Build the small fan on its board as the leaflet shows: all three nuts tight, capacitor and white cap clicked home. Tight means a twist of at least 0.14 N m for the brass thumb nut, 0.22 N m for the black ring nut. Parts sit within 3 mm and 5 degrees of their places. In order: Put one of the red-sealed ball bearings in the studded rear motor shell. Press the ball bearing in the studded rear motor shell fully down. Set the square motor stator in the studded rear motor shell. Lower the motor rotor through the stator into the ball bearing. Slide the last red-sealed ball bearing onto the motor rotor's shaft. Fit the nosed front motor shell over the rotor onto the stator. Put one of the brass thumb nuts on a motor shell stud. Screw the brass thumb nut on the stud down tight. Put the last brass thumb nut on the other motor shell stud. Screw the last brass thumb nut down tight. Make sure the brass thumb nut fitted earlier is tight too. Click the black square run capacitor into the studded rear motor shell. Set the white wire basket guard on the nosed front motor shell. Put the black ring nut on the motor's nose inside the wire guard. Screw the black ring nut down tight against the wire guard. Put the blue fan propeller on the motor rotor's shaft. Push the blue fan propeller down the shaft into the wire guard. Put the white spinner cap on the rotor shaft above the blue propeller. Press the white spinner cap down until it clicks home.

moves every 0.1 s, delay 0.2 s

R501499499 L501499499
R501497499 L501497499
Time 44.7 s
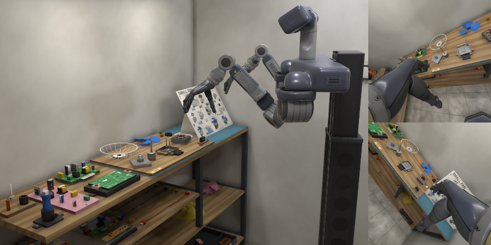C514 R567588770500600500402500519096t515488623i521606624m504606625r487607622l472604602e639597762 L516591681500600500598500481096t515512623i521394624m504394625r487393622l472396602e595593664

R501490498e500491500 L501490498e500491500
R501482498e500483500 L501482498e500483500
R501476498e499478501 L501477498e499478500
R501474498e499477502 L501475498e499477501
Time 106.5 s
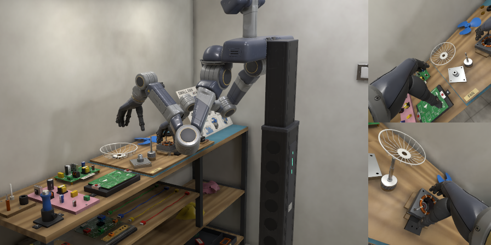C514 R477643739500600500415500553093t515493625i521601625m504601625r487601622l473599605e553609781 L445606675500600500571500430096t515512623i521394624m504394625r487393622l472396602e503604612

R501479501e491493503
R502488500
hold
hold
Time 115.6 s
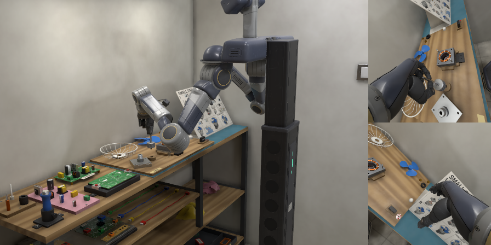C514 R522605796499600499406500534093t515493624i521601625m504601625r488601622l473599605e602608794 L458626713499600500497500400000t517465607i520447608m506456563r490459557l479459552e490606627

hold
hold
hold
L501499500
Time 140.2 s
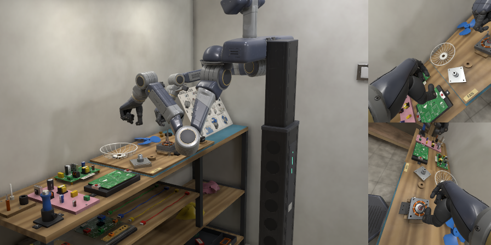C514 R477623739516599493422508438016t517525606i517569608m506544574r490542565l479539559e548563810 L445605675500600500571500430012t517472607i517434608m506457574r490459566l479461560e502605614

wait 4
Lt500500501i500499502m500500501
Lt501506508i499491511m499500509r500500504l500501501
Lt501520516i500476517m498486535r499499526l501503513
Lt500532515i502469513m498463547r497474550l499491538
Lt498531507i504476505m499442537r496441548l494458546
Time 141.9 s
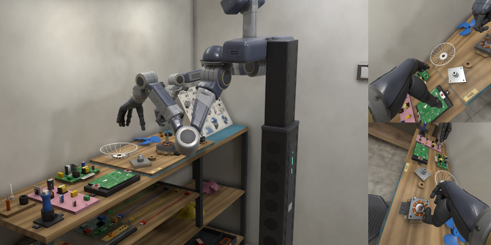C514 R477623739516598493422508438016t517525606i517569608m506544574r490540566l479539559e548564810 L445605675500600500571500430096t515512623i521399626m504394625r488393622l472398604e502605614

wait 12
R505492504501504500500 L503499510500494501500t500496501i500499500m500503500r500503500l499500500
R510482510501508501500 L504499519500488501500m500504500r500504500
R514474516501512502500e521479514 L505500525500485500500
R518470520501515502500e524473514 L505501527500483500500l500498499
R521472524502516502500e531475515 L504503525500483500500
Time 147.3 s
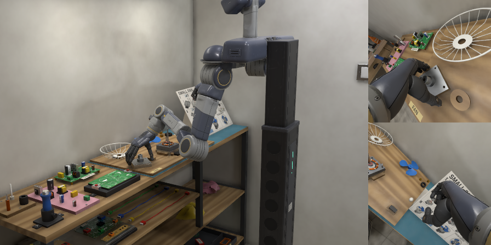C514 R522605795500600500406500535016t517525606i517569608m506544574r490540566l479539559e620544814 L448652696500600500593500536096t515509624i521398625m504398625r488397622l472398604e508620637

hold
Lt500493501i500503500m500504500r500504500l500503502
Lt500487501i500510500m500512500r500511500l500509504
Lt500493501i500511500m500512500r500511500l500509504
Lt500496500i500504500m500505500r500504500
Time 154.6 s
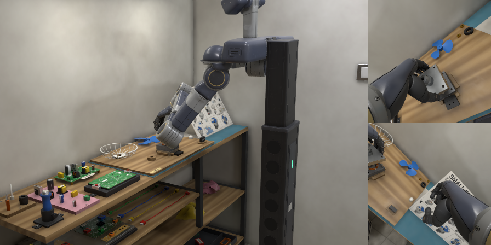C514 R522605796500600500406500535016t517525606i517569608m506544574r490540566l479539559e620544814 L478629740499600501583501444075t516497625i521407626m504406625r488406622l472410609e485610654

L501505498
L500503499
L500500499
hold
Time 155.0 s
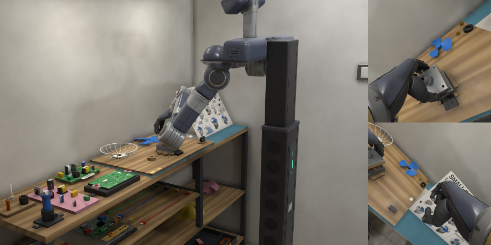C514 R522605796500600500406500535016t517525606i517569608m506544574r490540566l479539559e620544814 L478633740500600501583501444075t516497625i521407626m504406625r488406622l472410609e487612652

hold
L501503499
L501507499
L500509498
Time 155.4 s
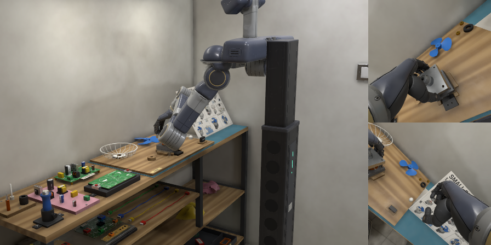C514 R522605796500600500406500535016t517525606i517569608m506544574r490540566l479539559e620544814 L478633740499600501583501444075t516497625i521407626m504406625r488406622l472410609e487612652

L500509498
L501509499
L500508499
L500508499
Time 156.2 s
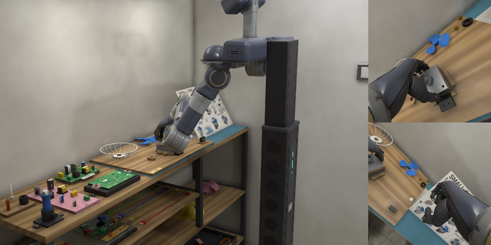C514 R522605796500600500406500535016t517525606i517569608m506544574r490540566l479539559e620544814 L478642740500600501583501444075t516497625i521407626m504406625r488406622l472410609e491614649

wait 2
Lt501462495i499521500m500512499r500507501
L500500498t500487500i500507501m500504500r500502500l500499500
Lt500501500i500499500m500499500r500499500
Lt500502500i500498500m500498500r500498500l500498499
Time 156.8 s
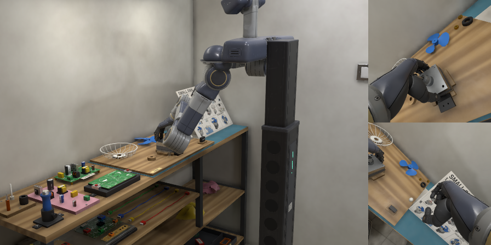C514 R522605796500600500406500535016t517525606i517569608m506544574r490540566l479539559e620544814 L478642740500600501583501444076t516497625i520407626m504406625r488406622l472410609e491614649

Lt500502500i500497500m500497500r500496500l500497499
Lt500503500i500496500m500496500r500496500l500496498
Lt499508499i500493499m500494500r500493500l500490496
Li500496500
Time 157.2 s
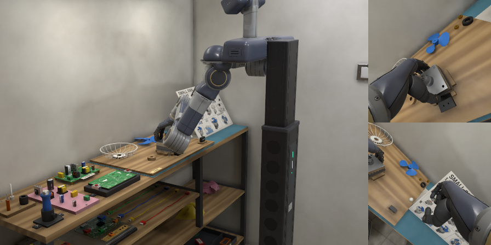C514 R522605796500600500406500535016t517525606i517569608m506544574r490540566l479539559e620544814 L478642740500600501583501444082t516500625i521404626m504404625r488404622l472408608e491614649

hold
Lt500502500
L501498499
L501493499e494496503
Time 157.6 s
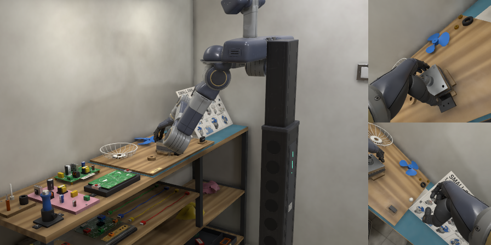C514 R522605796500600500406500535016t517525606i517569608m506544574r490540566l479539559e620544814 L478642740499600501583501444095t515508624i521398625m504398625r488397622l473400605e491614649

L500486499
L500479499
L501473499
L500468499
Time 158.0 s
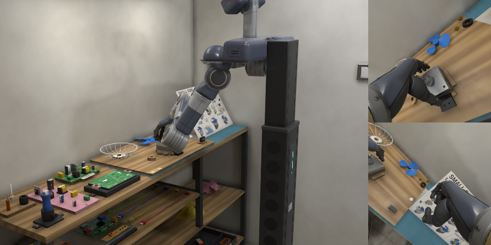C514 R522605796500600500406500535016t517525606i517569608m506544574r490540566l479539559e620544814 L478639740499600501583501444096t515509624i521398625m504398625r488397622l472400605e489613650

L500467499e483488515
L500473499e485488513
L501481499
L501490499
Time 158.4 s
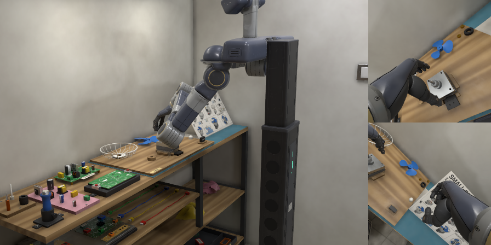C514 R522605796500600500406500535016t517525606i517569608m506544574r490540566l479539559e620544814 L478625740499600501583501444096t515509624i521398625m504398625r488397622l472400605e482608656

hold
hold
hold
hold
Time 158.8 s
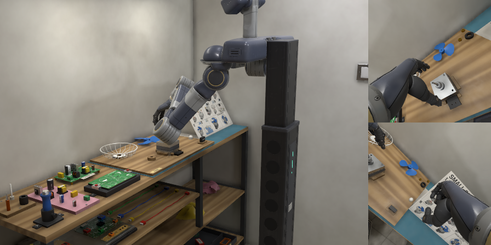C514 R522605796500600500406500535016t517525606i517569608m506544574r490540566l479539559e620544814 L478621740499600501583501444096t515509624i521398625m504398625r488397622l472400605e481607658

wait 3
Rt500500502i500501502m500500501
Rt501494509i500508510m499501512
Rt501481517i501522517m498514535
Rt500470515i505527514m499544547
Rt500470507i505525504m501557535
Rt498483500i505512499m502546513
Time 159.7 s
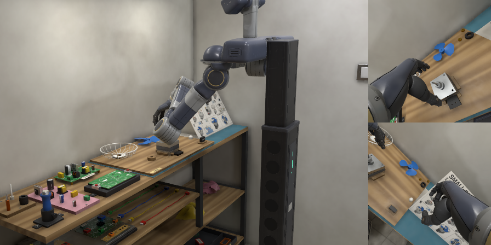C514 R522605796500600500406500535041t518512621i517587624m505550601r490540566l479539559e620544814 L478621740499600501583501444096t515509624i521398625m504398625r488397622l472400605e481607658

Rt498492498i503506498m501523501
hold
Rm500503500
hold
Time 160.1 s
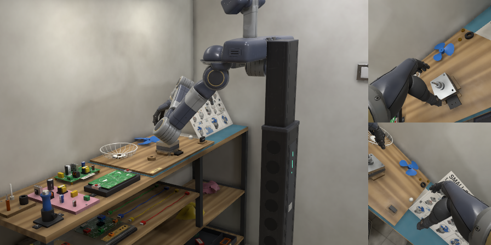C514 R522605796500600500406500535096t516488623i523605624m506605625r490540566l479539559e620544814 L478621740499600501583501444096t515509624i521398625m504398625r488397622l472400605e481607658

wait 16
R491499498t500514502i500487502m500492500 L497491493500501500500
R479499497500501500500t500518502i500483502m500488500 L494481486
R468500495500503500500i500486501m500489500 L489473478500502500500
R459500495500503500500t499511500i500490500m500488500e448501515 L485469470499503500500
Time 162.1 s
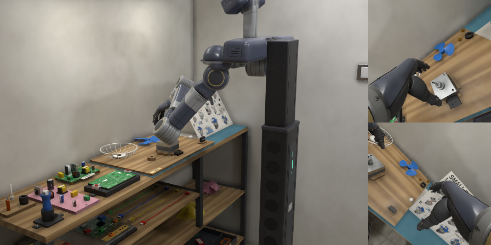C514 R519605795500600500406500535089t515495624i524598625m506602625r490540566l479539559e614544817 L477618738499600501583501444096t515509624i521398625m504398625r488397622l472400605e480606657

R454499494501503500500t499511500i500490500m500488500e443500512 L481473462500504500500
R452499494501504500500t500512500i500490500m500488500e441502507 L478482456500504500500
R452501495500504501500t500510500i500489500m500488500e445505502 L478491453499504500500
R453505497500504501500t500509500i500488500m500488500e450507498 L478496452499504500500e521505457
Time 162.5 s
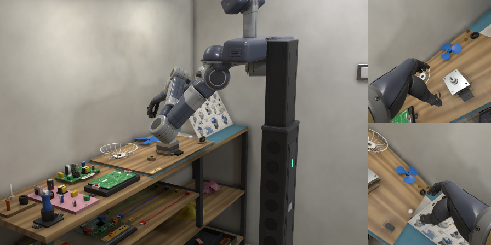C514 R503606794501600500408501539061t515510625i524584626m506588625r490540566l479539559e597545821 L471608727499600501580501440096t515509624i521398625m504398625r488397622l473400605e478604649

R459516503501504500500t500508500i500493500m500489500e457512496 L477499452500503500500e526506460
R466527509501504500500t500503500i500496500m500495500e467518495 L476500453500503500500e528506466
R474536514500504501500t500501499i500497499e478523496 L476500453499504500500e527504472
R482541518500503501500t501506499i500496499m500497499r500500499l500501499e485525496 L477499453499504500500e524501476
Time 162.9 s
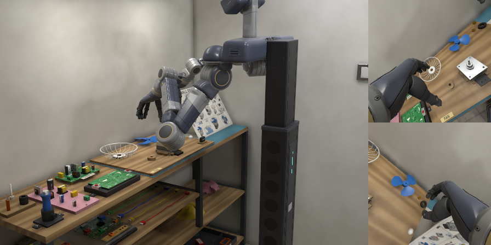C514 R482609793501600500411501545035t515522625i524570626m506572626r490540566l479539559e574548821 L461605706499600501577501436096t515509624i521398625m504398625r488397622l473400605e488606631

R485543519500503501500t500502500i500499500m500498500r500500501l500501500e488527495 L479499455500503500500
R486543518501504501500i500501500r500500501e488526494 L480499459500503500500
R487540516501503501500l500500501e488523493 L485500469499502500500
R489536515500503501500e490521493 L490500479499501500500
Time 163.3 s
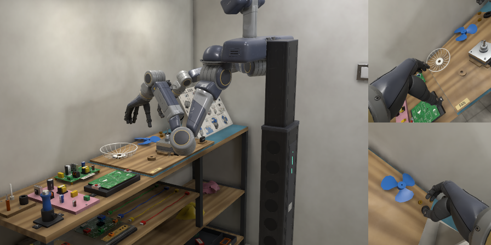C514 R472626800501600500413501550027t515526624i524567625m506569625r490540565l479539559e566558819 L450605685500600501573501432096t515509624i521398625m504398625r488397622l473400605e499608620

R492527513 L495499489
R495517508500501500500
R499508504
hold
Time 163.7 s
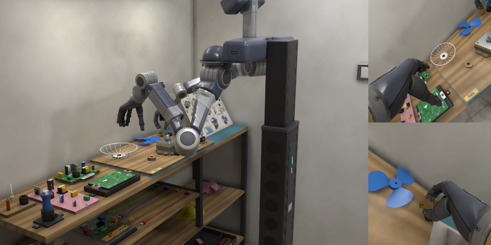C514 R466642807500600500415500553029t515525625i524569625m506569626r490540566l478539560e561567816 L445605675500600500571500430096t515509624i521398625m504398625r488397622l473400605e502607616

hold
hold
hold
hold
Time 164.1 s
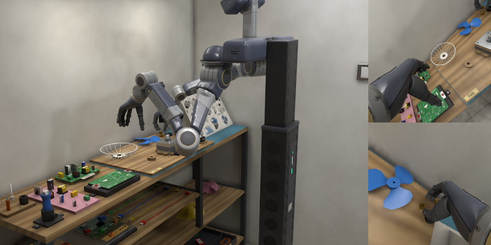C514 R465644808501600500416501554029t515525625i524569625m506569626r490540566l478539560e560568815 L445605675500600500571500430096t515509624i521398625m504398625r488397622l473400605e502607616

L502500501
R501499501 L502500502
hold
hold
hold
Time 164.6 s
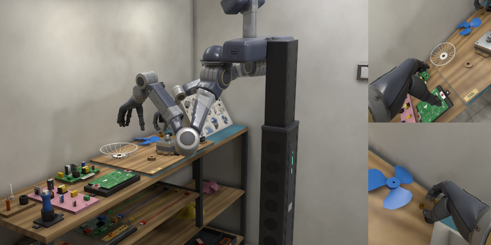C514 R465644808501600500416500554029t515525625i524569625m506569626r490540566l478539560e560568815 L445605676500600500571500430096t515509624i521398625m504398625r488397622l473400605e502607617

R501500499
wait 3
R502505500500501501500
R502512500
R502514500
R501513499
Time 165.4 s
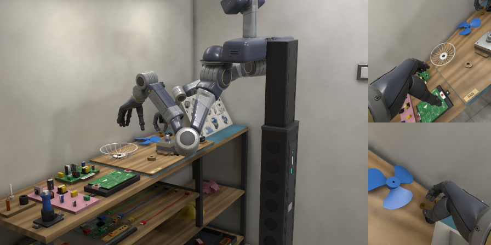C514 R466646808500600500416500554029t515525625i524569625m506569626r490540566l478539560e561569815 L445605676500600500571500430096t515509624i521398625m504398625r488397622l473400605e502607617

R501512500e497505497
R501510500e498502498
R501505500
hold
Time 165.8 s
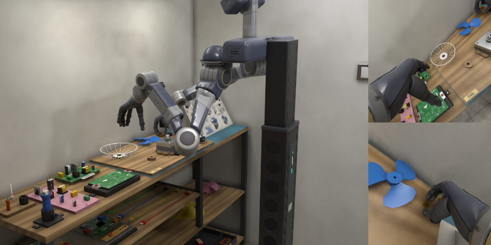C514 R466652808500600500416500554029t515525625i524569625m506569626r490540566l478539560e560573814 L445605676500600500571500430096t515509624i521398625m504398625r488397622l473400605e502607617

hold
Rt500506500i500496500m500494500
hold
Rt500506500i500496501m500494500
Rt500504500i500496501m500496500
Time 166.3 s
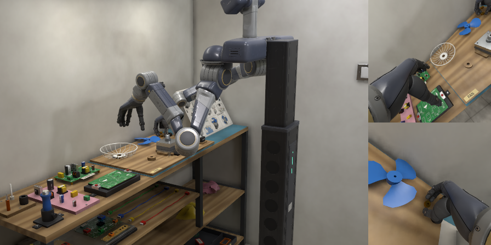C514 R466653808500600500416500554023t515528625i524567625m506566626r490540566l478539560e560573813 L445605676500600500571500430096t515509624i521398625m504398625r488397622l473400605e502607617

Rt500501500i500499500m500499500
Rt500508498i499496498m500496498r500500499l501500499
Rt501513496i499495498m500493497r500500497l501500497
Rt500507498i500497499m500496498
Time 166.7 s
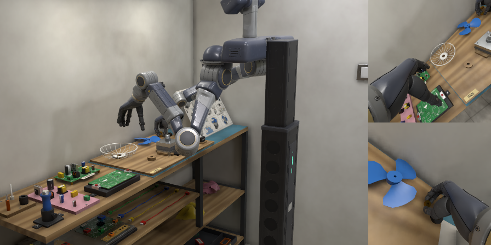C514 R466653808500600500416500554015t515532625i524563626m506562626r490540566l478539560e560573813 L445605676500600500571500430096t515509624i521398625m504398625r488397622l473400605e502607617

Rt501508497i500497499m500495498r500500497l500500497
Rt501509497i499496499r500500497
R501496500t501510497i499495499m500494498r500500497l500500498
R501492500t501512496i499494498m500493497r500500497l501501498
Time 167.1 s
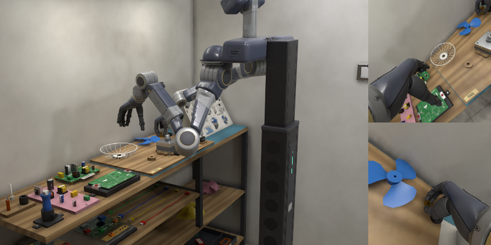C514 R466653808500600500416500554012t515534624i524562625m506561625r490540563l479540556e560573813 L445605676500600500571500430096t515509624i521398625m504398625r488397622l473400605e502607617

R501487500r500500497l501501498
R501484500l500501498
R501484499t501513496r500501497l500500498
R502487499i499494498m499492497l500500498
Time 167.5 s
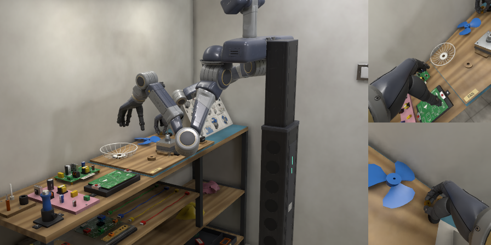C514 R466648808500600500416500554012t515534624i524561625m507561625r491540559l479541553e561571814 L445605676500600500571500430096t515509624i521398625m504398625r488397622l473400605e502607617

R501490500t501514495l500501498
R501495500t501515495r499501499
hold
hold
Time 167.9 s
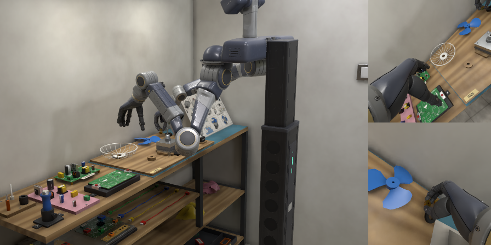C514 R466644808500600500416500554011t515534624i524561625m506560625r490541557l479541551e561569815 L445605676500600500571500430096t515509624i521398625m504398625r488397622l473400605e502607617

Rr500502499
Ri499493498
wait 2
R501499490501493500500e500495501
R502498481501486500500
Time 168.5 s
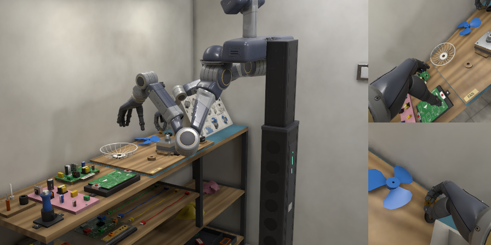C514 R466644808500600500416500554011t515535624i524561625m506560625r490543556l478542551e561569815 L445605676500600500571500430096t515509624i521398625m504398625r488397622l473400605e502607617

R502497477500483500500
R502497476500482500500
R502498476500481500500
R502498476500481500500e498492501
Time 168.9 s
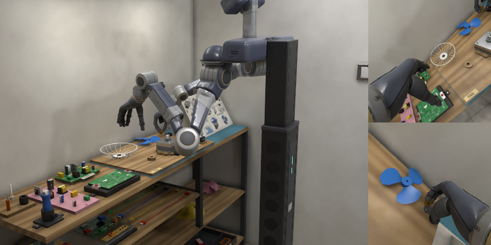C514 R466644800500600501407500536011t515535624i524561625m506560625r490543556l478542551e562567816 L445605676500600500571500430096t515509624i521398625m504398625r488397622l473400605e502607617

R502498476500482500500e497489501
R502497475500482500500t501514496i499494498
R503497475499481500500
R503497476499481500500
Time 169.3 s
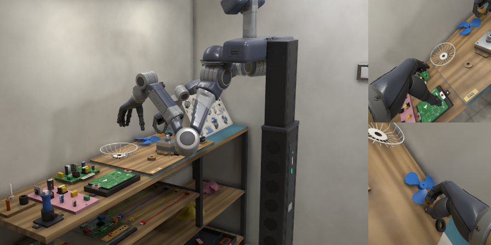C514 R467643789500600501400500508011t515535624i524561625m506560625r490543556l478542551e561564816 L445605676500600500571500430096t515509624i521398625m504398625r488397622l473400605e502607617

R503496476500482500500t500512496m500493497
R504496476500482500500t500511497i499495499m500494498
R505495477500481500500t500509497i499496499m500495498e495499498
R505494477500481500500e495499498
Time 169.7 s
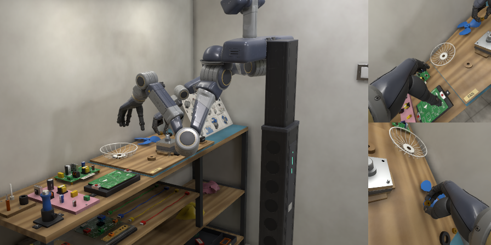C514 R468642778500600500402500479011t515534624i524561625m506560625r490543556l478542551e559562816 L445605676500600500571500430096t515509624i521398625m504398625r488397622l473400605e502607617

R506492477500482500500t500507498i499497499m500496498
R507492478500482500500t500506498i499498499
R508492478500481500500
R508491479500481500500t500508498i500497499m500495498
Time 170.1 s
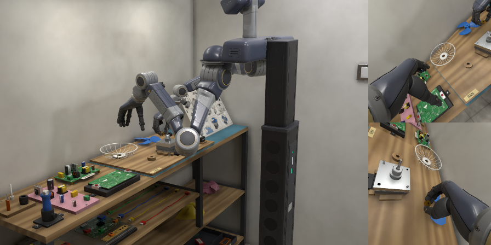C514 R470639768500600501412500453012t515534624i523562625m506561625r490543556l478542551e557561815 L445605676500600500571500430096t515509624i521398625m504398625r488397622l473400605e502607617

R508490479500481500500t501512496i500495498m500494497
R508490479500481500500t501516495i499493498m500492497
R509490479500482500500e493503496
R508491481500482500500t501516494m500491496e490500495
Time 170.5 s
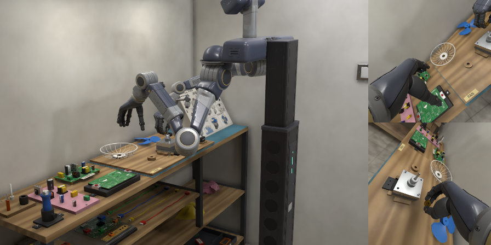C514 R473635759500600501430500429012t515534624i524561625m506560625r490543556l478542551e556565814 L445605676500600500571500430096t515509624i521398625m504398625r488397622l473400605e502607617

R506498486500483500500t501515495
R504506492500485500500t501513496m499492497
R502505497499491500500t501512496i499494498
Rm499493497
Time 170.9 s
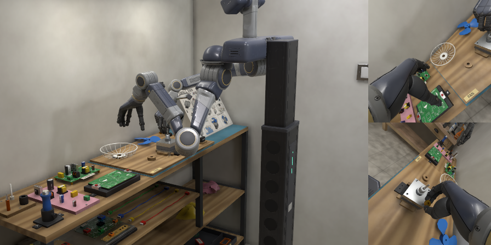C514 R475633751499600501451500413011t515535624i524561625m507561625r490543556l478542551e553566812 L445605676500600500571500430096t515509624i521398625m504398625r488397622l473400605e502607617

Rt501511497i499495499
Rt501510497m500494497
hold
Rt501509497i499496499m500495498
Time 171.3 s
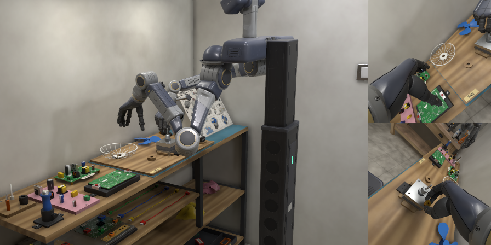C514 R476634751500600500456500410012t515534624i523561625m506560625r490543556l478542551e552569811 L445605676500600500571500430096t515509624i521398625m504398625r488397622l473400605e502607617

hold
Rt500508498
hold
Rt500509497
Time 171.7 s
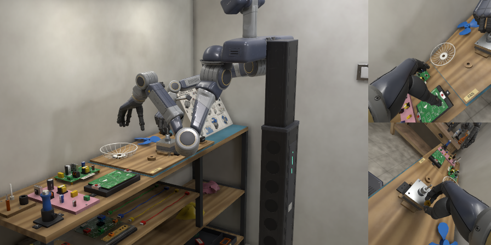C514 R475634751500600500455500410012t515534624i523562625m506560625r490543556l478542551e552569811 L445605676500600500571500430096t515509624i521398625m504398625r488397622l473400605e502607617

hold
R502500500t500508498i500497499m500496499
R501501500t500509498
R501502501500501499500t501510497i500496498m500494498
